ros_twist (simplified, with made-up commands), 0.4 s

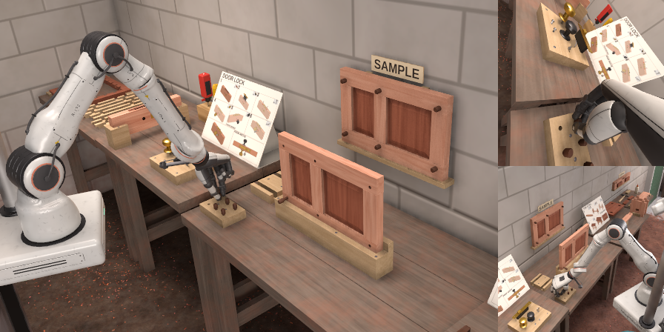R 555 343 56, 20 -9 -97, 40 92 0, 3, tips 22 54 176, 34 78 178, 9 78 178, -14 57 90, -30 56 80. Base. Camera 366 -1382 1044, 16 87 -46, 97 -23 -10

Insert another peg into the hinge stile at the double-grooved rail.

twist: {linear: {x: -0.001, y: 0.001, z: 0.073}, angular: {x: 0.00, y: 0.00, z: 0.02}}
gripper: {position: 0.000}
thumb: {thumb_x: -0.002, thumb_y: -0.017, thumb_z: 0.007}
index: {index_x: 0.000, index_y: 0.005, index_z: 0.003}
middle: {middle_x: -0.001, middle_y: 0.006, middle_z: 0.003}
ring: {ring_x: 0.001, ring_y: 0.002, ring_z: -0.013}
little: {little_x: -0.001, little_y: 0.003, little_z: -0.009}
cmd_vel: {linear: {x: 0.000, y: 0.000}, angular: {z: 0.000}}
